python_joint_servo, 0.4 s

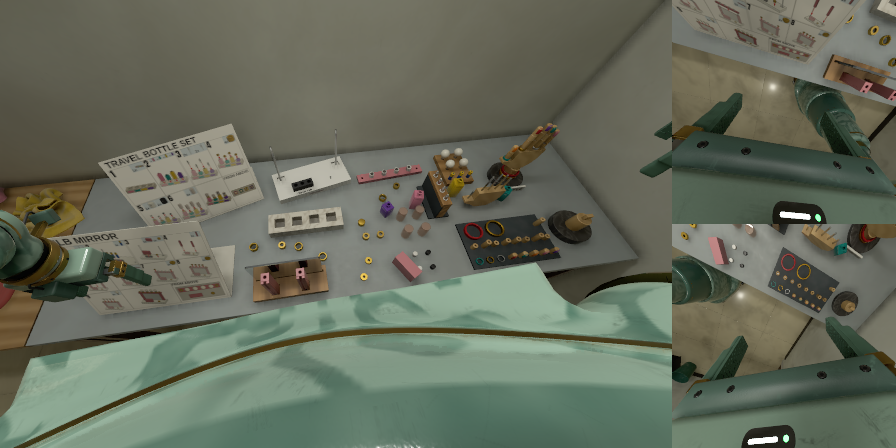R joints 75 100 -70 91 131 -116 -7, 280 -623 528, 0 0 -100, 60 -80 0, 110. L joints -17 62 7 127 102 -119 70, 270 399 362, 1 -1 -100, 0 -100 1, 110. Torso joints 614. Base. Head -10 62. Camera 76 -11 833, 47 -9 -88, -18 -98 0
right.servo_j([1.301, 1.739, -1.221, 1.585, 2.294, -2.024, -0.119])
right.gripper.move(0.110)
left.servo_j([-0.298, 1.078, 0.125, 2.224, 1.778, -2.079, 1.219])
left.gripper.move(0.110)
torso.move(0.614)
base.move(0.000, 0.000, 0.000)
head.move(-0.182, 1.078)

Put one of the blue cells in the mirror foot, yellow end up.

right.servo_j([1.301, 1.735, -1.221, 1.580, 2.293, -2.026, -0.120])
left.servo_j([-0.291, 1.079, 0.118, 2.223, 1.778, -2.080, 1.222])
base.move(0.009, -0.028, 0.131)
